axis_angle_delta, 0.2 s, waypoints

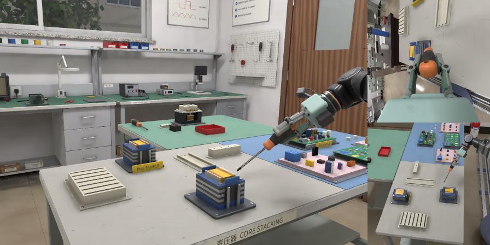R 565 -153 158, 47 63 -62, 11 -74 -67, 32. Base. Camera 25 510 343, 83 -52 -19, -53 -85 2

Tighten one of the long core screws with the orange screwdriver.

position: 0.9 3.0 2.5; rotation: -0.54 -0.39 0.74 32.9; gripper: 0.0
base: 0.0 0.0 0.0
